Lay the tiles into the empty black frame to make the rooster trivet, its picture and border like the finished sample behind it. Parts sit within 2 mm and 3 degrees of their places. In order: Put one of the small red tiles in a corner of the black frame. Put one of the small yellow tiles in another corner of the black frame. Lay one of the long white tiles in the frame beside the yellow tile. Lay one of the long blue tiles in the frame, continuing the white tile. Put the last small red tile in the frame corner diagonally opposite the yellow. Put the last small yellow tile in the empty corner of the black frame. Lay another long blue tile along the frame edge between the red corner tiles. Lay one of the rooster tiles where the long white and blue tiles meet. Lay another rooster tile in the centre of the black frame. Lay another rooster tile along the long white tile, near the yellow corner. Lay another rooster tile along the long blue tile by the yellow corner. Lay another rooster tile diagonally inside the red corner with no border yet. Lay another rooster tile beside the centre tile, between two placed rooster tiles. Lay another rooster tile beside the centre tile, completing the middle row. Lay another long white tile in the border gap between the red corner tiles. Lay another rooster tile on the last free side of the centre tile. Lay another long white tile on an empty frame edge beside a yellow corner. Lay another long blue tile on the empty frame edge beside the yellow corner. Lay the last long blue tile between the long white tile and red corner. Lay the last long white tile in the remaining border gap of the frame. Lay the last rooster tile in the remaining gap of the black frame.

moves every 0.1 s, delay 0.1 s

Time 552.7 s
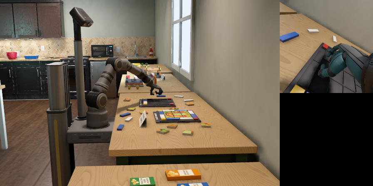C511 R531607779502595533600500495018t514518591i514561592m505536563e458540703

R532499445502501500500
R533500434503501500500
R534500420503502500500
R535500405
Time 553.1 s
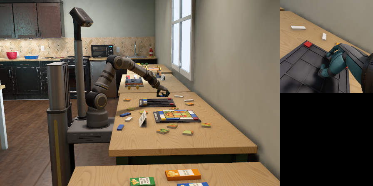C511 R542607760502593535600500494018t514518591i514561592m505536563e460536694

R531499393502501500500
R525499383502501500500e494487450
R519499379502501500500e490489454
R507498377e484491460
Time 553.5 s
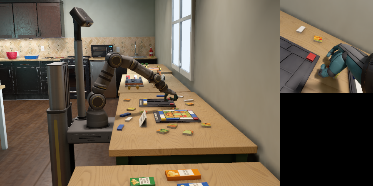C511 R552607722502592538600500493018t514518591i514561592m505536563e460531677

R496497377501501500500e481492464
R487496377502501499500
R468487366
R445474350502501499500
